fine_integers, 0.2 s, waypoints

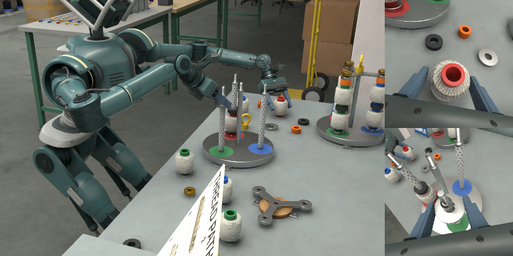R 512 -74 209, 48 56 -67, 76 -65 0, 50. L 630 368 44, 50 -55 -67, -74 -67 0, 72. Base. Camera 879 -1309 698, -32 85 -41, 93 36 0
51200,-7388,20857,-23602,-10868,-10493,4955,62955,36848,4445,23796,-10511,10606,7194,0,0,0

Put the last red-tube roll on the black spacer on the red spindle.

51216,-7374,15985,-23695,-10684,-10574,3942,62944,36817,4473,23795,-10673,10631,3691,4,-8,-1
